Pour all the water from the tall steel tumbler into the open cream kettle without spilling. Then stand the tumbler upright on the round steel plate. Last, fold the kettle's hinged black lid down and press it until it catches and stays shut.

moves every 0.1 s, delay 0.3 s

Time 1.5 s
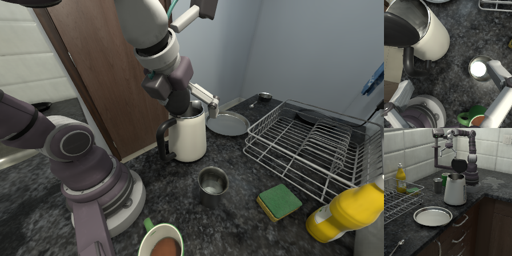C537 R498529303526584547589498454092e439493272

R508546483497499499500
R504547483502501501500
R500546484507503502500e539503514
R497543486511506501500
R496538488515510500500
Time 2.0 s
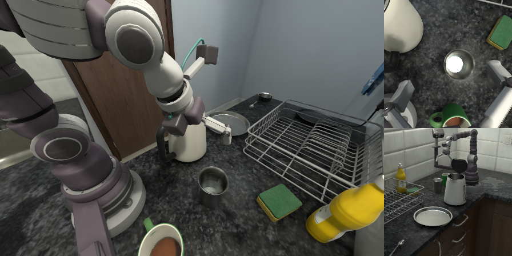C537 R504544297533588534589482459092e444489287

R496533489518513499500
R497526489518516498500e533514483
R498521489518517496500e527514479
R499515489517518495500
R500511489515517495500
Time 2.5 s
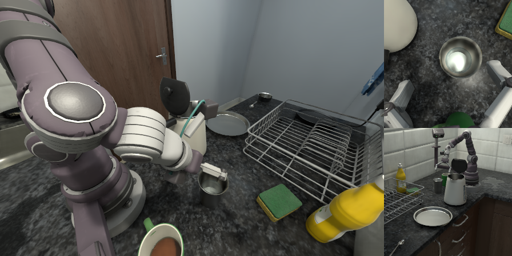C537 R503560292535583543586489450092e459491290

R501507490512516496500
R502505491509513496500
R501503493506510497500
R501502496
hold
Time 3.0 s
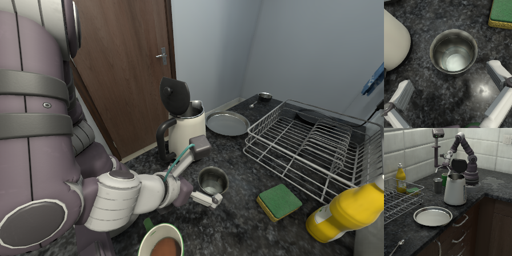C537 R503566288550570550572498431092e468497282

R500501499501501500500
R500500500
hold
hold
R500502500
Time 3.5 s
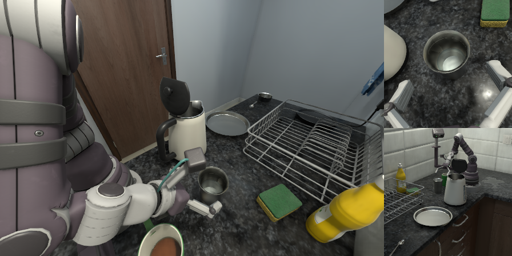C537 R503567286557566549566500425092e469499279

R502511502502501498500
R504522505504502495500
R509531509505503494500
R513533512505503494500
R516530514
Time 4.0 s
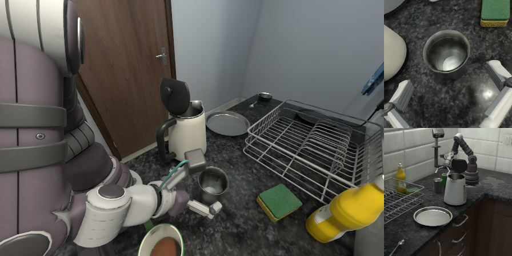C537 R503568286557566550566500425092e470499278

R517525515503501497500
R517520515502500498500
R516516514502500498500
R512511511
hold
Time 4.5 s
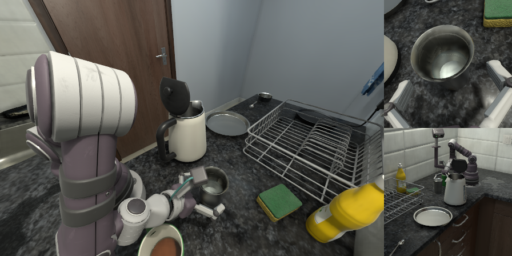C537 R508579291562559552564500423092e479512273

hold
hold
hold
hold
R500500500500500500460
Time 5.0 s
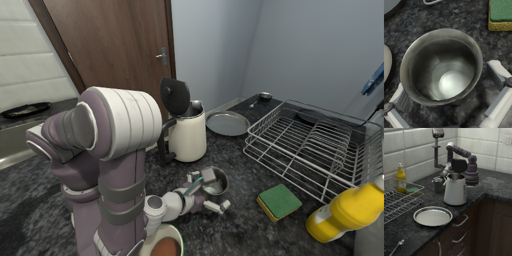C537 R512583294563557553564501423092e483517274

R500500500500500500460
R500500500500500500460
R500500500500500500460
R500500500500500500460
R500500500500500500460
